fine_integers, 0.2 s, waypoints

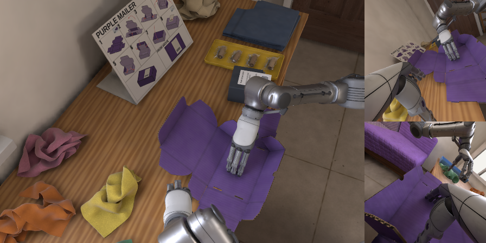R 683 -35 796, 0 3 -100, 2 100 3, 104, tips 9 -11 133, 25 113 135, 6 113 135, -11 113 132. L 765 255 875, 11 -21 -97, -47 85 -24, 104, tips 9 10 133, 24 -112 135, 6 -113 135, -12 -113 132. Base. Camera 558 685 1832, 28 -58 -77, -91 -43 -1
68289,-3549,79598,328,31408,465,10370,863,-1101,13261,2474,11271,13468,630,11265,13476,-1093,11345,13166,76488,25537,87466,-7630,29658,-3674,10370,879,976,13312,2445,-11241,13483,650,-11296,13529,-1178,-11338,13154,0,0,0

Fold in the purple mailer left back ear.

68117,-3580,78077,327,31451,358,10370,867,-1062,13273,2470,11269,13469,617,11241,13506,-1089,11360,13163,76438,25472,87443,-7622,29639,-3633,10369,924,985,13338,2441,-11249,13509,649,-11300,13524,-1180,-11346,13153,-15,-1,-4
